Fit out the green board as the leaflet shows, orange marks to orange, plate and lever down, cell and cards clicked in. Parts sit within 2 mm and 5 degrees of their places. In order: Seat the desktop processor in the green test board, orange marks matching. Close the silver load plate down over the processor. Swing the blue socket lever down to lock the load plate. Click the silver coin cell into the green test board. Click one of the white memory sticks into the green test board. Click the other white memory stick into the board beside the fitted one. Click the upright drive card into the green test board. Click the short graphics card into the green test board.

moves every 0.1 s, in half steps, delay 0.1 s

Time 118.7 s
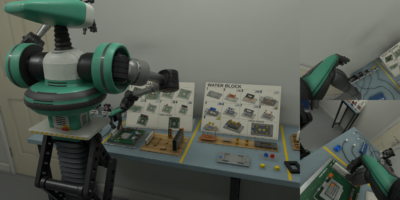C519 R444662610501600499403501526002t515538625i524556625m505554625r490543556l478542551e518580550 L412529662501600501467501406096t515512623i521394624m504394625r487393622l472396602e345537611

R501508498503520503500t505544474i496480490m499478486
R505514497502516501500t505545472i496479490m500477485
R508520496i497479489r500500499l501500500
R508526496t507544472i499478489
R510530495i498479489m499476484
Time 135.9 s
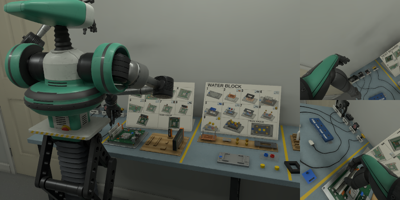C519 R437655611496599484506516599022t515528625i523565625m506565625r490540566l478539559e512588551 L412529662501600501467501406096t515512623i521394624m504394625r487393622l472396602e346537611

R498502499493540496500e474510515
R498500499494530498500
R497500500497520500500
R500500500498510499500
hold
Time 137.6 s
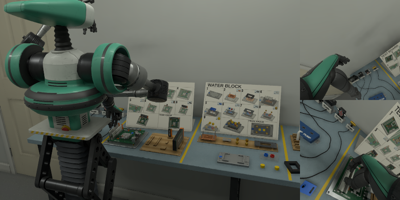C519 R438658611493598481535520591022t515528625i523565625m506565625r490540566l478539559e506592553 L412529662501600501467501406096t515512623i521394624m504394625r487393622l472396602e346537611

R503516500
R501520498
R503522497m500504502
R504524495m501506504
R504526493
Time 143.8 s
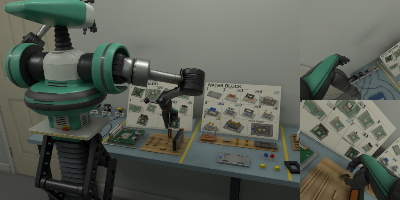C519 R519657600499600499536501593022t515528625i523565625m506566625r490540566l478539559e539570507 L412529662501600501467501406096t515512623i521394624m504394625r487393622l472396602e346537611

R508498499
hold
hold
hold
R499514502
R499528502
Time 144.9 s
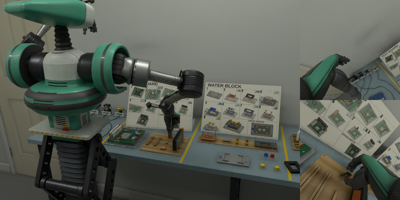C519 R521663601499600500536500593022t515528625i523565625m506566625r490540566l478539559e538572508 L412529662501600501467501406096t515512623i521394624m504394625r487393622l472396602e346537611

hold
Rt500503500i500498500m500497500
Rt500505500i500496500m500495500
Rt500505500i500496500m500495500
Rt500505500i500496500m500495500
Rt500505500i500496500m500495500
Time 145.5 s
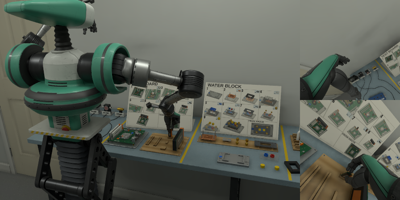C519 R521664601499600500536500593013t515533625i523561625m506561625r490540566l478539559e538573508 L412529662501600501467501406096t515512623i521394624m504394625r487393622l472396602e346537611

Rt500505500i500496500m500495500
Rt500505500i500495500m500495500
Rt500501500i500495500m500499500
Rt500503499i500499500m500498499
Rt500508497i500499499m500497498r500500499
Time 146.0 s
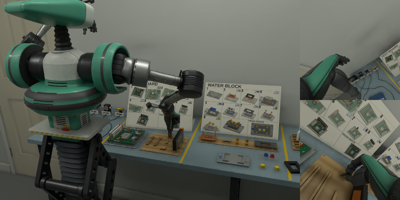C519 R521663601499600500536500593006t515536625i524556626m507556626r490540566l478539559e538573508 L412529662501600501467501406096t515512623i521394624m504394625r487393622l472396602e346537611

Rt501513495i499497498m499495497r500500497l501500498
Rt501515495i499495498m499493497
Rt501513496i499494498r500500497l501500497
Rr500500497
Rr500500497l501500498
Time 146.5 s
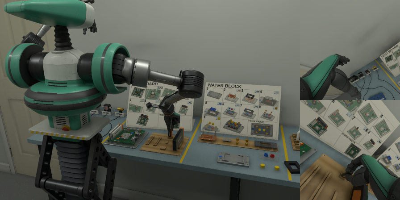C519 R521664601499600500536500593003t515538624i524557625m506556626r490540563l479539557e538573508 L412529662501600501467501406096t515512623i521394624m504394625r487393622l472396602e346537611

Rr500500497l500500498
hold
R500494500r500501497l500500498
R500468500
R492444504r500501498l500501498e508472491
R460446519
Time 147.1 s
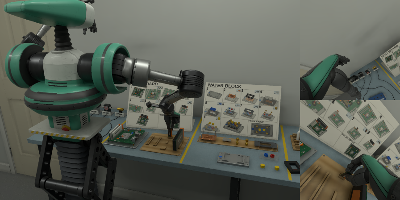C519 R521661601499600500536500593003t515538625i524557625m506556626r490541558l479540553e538572507 L412529662501600501467501406096t515512623i521394624m504394625r487393622l472396602e346537611

R425466536
R400484547r500501499l500501499
R395494547
R393500546e471534578
R393500540i498494498r499501499l500501499e465532578
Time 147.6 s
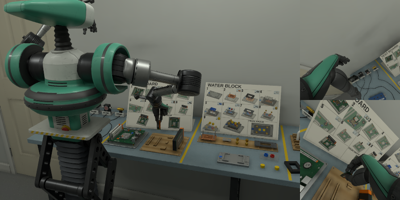C519 R502653609499600500536500593003t515538625i524557625m506556626r490542557l478541552e536575518 L412529662501600501467501406096t515512623i521394624m504394625r487393622l472396602e346537611

R391498533e459534576
R389500526e455534572
R391500520
R395498519
R409498515
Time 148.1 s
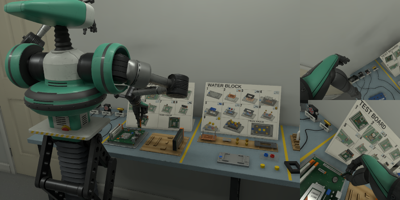C519 R474653618499600500536500593003t515538625i523557625m506556626r490542556l478542551e526583537 L412529662501600501467501406096t515512623i521394624m504394625r487393622l472396602e346537611

R424500512
R449508507
R472516502e479508519
R492514501
hold
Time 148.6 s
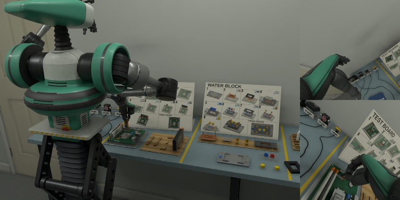C519 R457655621500600500536500593003t515538625i523557625m506556626r490542556l478542551e516589547 L412529662501600501467501406096t515512623i521394624m504394625r487393622l472396602e346537611

R500500500
hold
hold
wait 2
R501500498503498500500
R501500498504496501500
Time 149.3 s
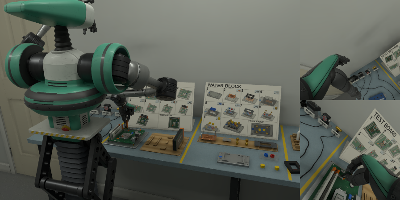C519 R457656621500600500536500593003t515538625i523557625m506556626r490542556l478542551e515589547 L412529662501600501467501406096t515512623i521394624m504394625r487393622l472396602e346537611

R500502497
R500504500
R500506500
R500506500
R498506499
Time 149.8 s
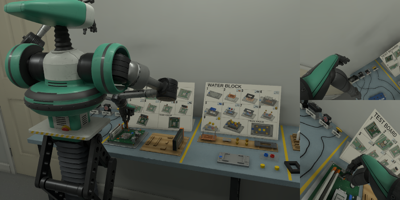C519 R457657621499600502534498594003t515538625i523557625m506556626r490542556l478542551e516589546 L412529662501600501467501406096t515512623i521394624m504394625r487393622l472396602e346537611

R500504500
R500504500
R500504500
hold
hold
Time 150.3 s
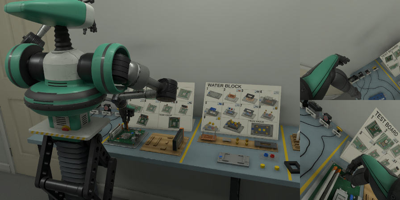C519 R457658621499600502534498594003t515538625i523557625m506556626r490542556l478542551e516590546 L412529662501600501467501406096t515512623i521394624m504394625r487393622l472396602e346537611

hold
R500500500498502499500t502519492i499490496m499490495r500500501l501499501
R500502500496504499500t503527488i498486494m499486493
R500506500t503528488r500501500
R501512498l500500499
R502514494
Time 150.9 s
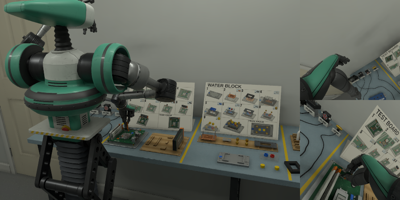C519 R457659621499600500536500593002t515539624i524556625m506555625r490543556l478541552e515590547 L412529662501600501467501406096t515512623i521394624m504394625r487393622l472396602e346537611

R504518493
R504518493
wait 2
R503510497t502523490i497489495m500489494
R501502498t502520492i497490496m500490495
R500496500t501517494i498491497m500491496
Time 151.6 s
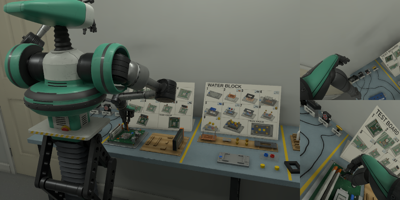C519 R457659621499600501536499593002t515539624i524556625m506556625r490543556l478541551e515590546 L411529662501600501467501406096t515512623i521394624m504394625r487393622l472396602e346537611

R502492501t501516494i499492497m499492496
Rt501515495
Rt501514495i498493497m499492496
R500494500
Rt501514495m500493497
hold
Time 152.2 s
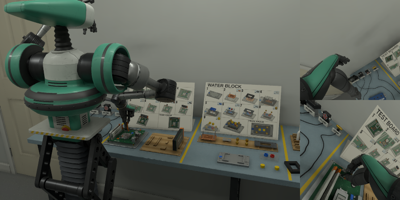C519 R457659621500600500536500593003t515538625i523556625m507556626r490543556l478541551e515590547 L412529662501600501467501406096t515512623i521394624m504394625r487393622l472396602e346537611

R500494500t501513496i499494498
Rt500510497i500495499m499495498
R500496500t500503499i500498499m499498499
Rt500500499i500501500m500501500
R500498500t500499500i499502500m500502500
Rt500499500i499502500m500502500
R500498500t500498500i500503500m500503500
R500492500t500495500i500505500m500505500r500499501l500499501
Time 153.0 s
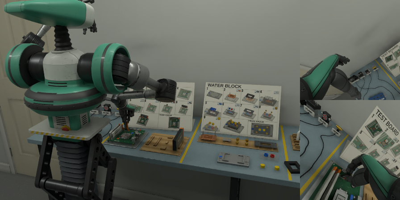C519 R457658621500600500536500593008t515535625i523558625m507558626r490543556l478541551e515590547 L412529662501600501467501406096t515512623i521394624m504394625r487393622l472396602e346537611

R498478499t500496499i501504500r500500503
R500468497i501502500r500499504l500499504
R501472498r500499503l501499504e506484505
R501482498t500501500r500497504l501499506
R500490500t500501500r500498504
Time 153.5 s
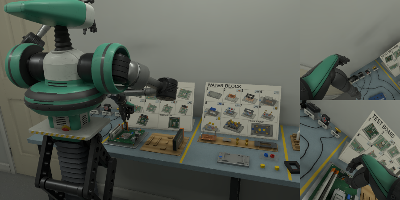C519 R457653621499600500536500593017t515531624i524562625m507563626r490542560l478540554e516588547 L412529662501600501467501406096t515512623i521394624m504394625r487393622l472396602e346537611

Rl501500504
Rr500500502
Rr500500502
R504500498500498500500t500497500i500503500m500503499r500500502
R526500485500484500500t500491500i500509500m500508499
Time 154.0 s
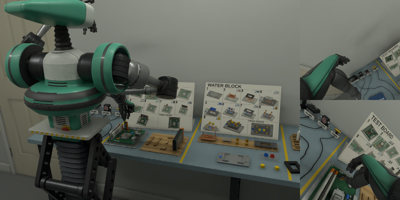C519 R457652621500600500536500593016t515531624i524562625m507563626r490540565l479539560e516587547 L412529662501600501467501406096t515512623i521394624m504394625r487393622l472396602e346537611

R551502470500468500500t500489500i500510500m500510500
R576502457500454500500t500492500
R589502447500446500500
R596500442500442500500e570436402
R598500444499442502500e556430409
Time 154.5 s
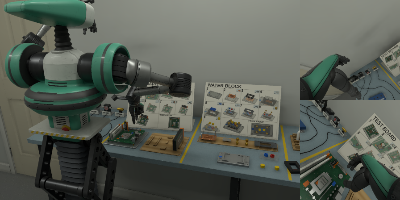C519 R473652611500600500501500600037t515521624i524573625m507573625r490540566l479539560e530580532 L412529662501600501467501406096t515512623i521394624m504394625r487393622l472396602e346537611

R593502445499444502500
R591502448500444500500
R582500456500452500500e518444455
R572498464500460500500e510460467
R564500468500462500500e506478468
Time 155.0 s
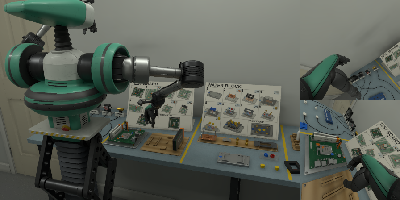C519 R496653598500600500455500589037t515520624i524573625m507573625r490540566l479539560e540564512 L412529662501600501467501406096t515512623i521394624m504394625r487393622l472396602e346537611

R564502465498460499500e503492469
R568502463498458499500
R570502457499456502500
R576500454499452502500
R581500454500448500500
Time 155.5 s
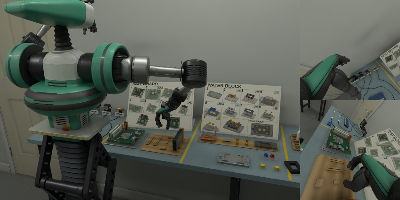C519 R513653588500600500426500567037t515520624i524573625m507573625r490540566l479539560e540561504 L412529662501600501467501406096t515512623i521394624m504394625r487393622l472396602e346537611

R575500458502452501500
R561500465502460501500
R542506475500470500500
R526510485498482499500
R511508493498492499500
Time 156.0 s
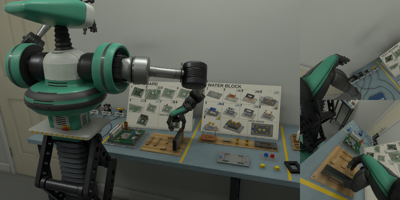C519 R529654579499600501407498538037t515520624i524573625m507573625r490540566l479539560e540562503 L412529662501600501467501406096t515512623i521394624m504394625r487393622l472396602e346537611

hold
hold
hold
hold
R500518500498498499500
R500536500
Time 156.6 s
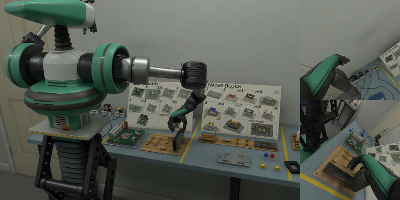C519 R530655578499600501407499536037t515520624i524573625m507573625r490540566l479539560e540563504 L412529662501600501467501406096t515512623i521394624m504394625r487393622l472396602e346537611

R501540498497498500500
R500530500
R500516500
hold
hold
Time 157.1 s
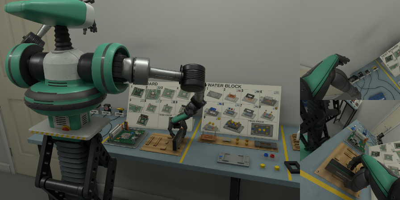C519 R530662578499600499406500535037t515520624i524573625m507573625r490540566l479539560e540566508 L412529662501600501467501406096t515512623i521394624m504394625r487393622l472396602e346537611

hold
Rt500503500i500498500m500497500
Rt500506500i500496500m500495500
Ri500496500m500494500
Rt500504500i500496500m500494500
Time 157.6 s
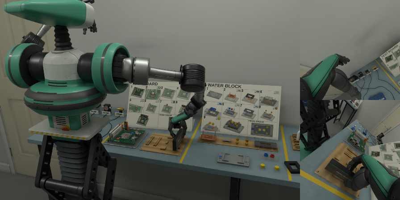C519 R530662578499600499406500535030t515524624i524570625m507569626r490540566l479539560e540566508 L412529662501600501467501406096t515512623i521394624m504394625r487393622l472396602e346537611

Rt500504500i500496500m500494500
Ri500496500m500494500
Rt500504500i500496500m500494500
Rt500504500i500496500m500494500
Rt500499500i500496500m500500499
